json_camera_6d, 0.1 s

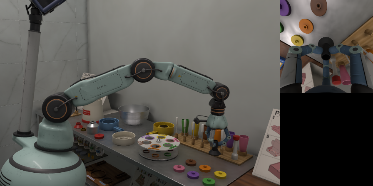R 343 239 1229, 0 98 21, 58 -16 80, 18, tips 0 -18 130, 15 7 131, -14 7 131. Base. Camera 567, 1 -98 -20
{"arm": {"position": [0.343, 0.239, 1.229], "rotation": [-0.817, -0.122, 0.564, 0.577, -0.165, 0.800], "gripper": 0.018, "thumb": [0.000, -0.018, 0.130], "index": [0.015, 0.007, 0.131], "middle": [-0.014, 0.007, 0.131]}, "base": [0.000, 0.000, 0.000]}

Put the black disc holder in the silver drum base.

{"arm": {"position": [0.310, 0.212, 1.255], "rotation": [-0.826, -0.126, 0.549, 0.563, -0.162, 0.811], "gripper": 0.003, "thumb": [0.000, -0.014, 0.128], "index": [0.006, 0.004, 0.125], "middle": [-0.006, 0.004, 0.126]}, "base": [0.000, 0.000, 0.000]}
